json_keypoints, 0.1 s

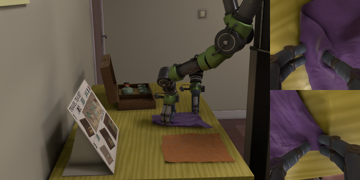R 146 -268 18, 2 4 -100, -44 -90 -5, 14, tips 0 -16 145, 12 15 147, -12 15 147. L 336 -168 19, 11 5 -99, -73 -68 -11, 28, tips 0 22 145, 12 -23 147, -12 -23 146. Base. Camera 907 1259 619, -26 -92 -27, -96 28 -3
{"right": {"points": [143.3, -273.3, 137.5, 153.0, -253.1, 18.5, 138.3, -283.1, 16.9], "thumb": [0.0, -16.0, 145.2], "index": [11.5, 14.7, 146.6], "middle": [-11.5, 14.6, 146.5]}, "left": {"points": [323.6, -174.3, 138.6, 318.8, -184.2, 16.7, 353.7, -151.7, 22.2], "thumb": [0.0, 21.9, 145.1], "index": [11.5, -23.5, 146.5], "middle": [-11.5, -22.8, 146.2]}, "base": [0.0, 0.0, 0.000]}

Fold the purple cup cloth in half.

{"right": {"points": [143.0, -273.8, 133.3, 153.8, -249.5, 14.5, 136.0, -285.9, 12.4], "thumb": [0.0, -16.2, 145.3], "index": [11.5, 22.3, 149.5], "middle": [-11.5, 21.0, 148.5]}, "left": {"points": [326.9, -171.8, 137.2, 323.0, -180.8, 15.3, 357.1, -149.1, 20.9], "thumb": [0.0, 20.3, 145.0], "index": [11.5, -24.1, 146.5]}}
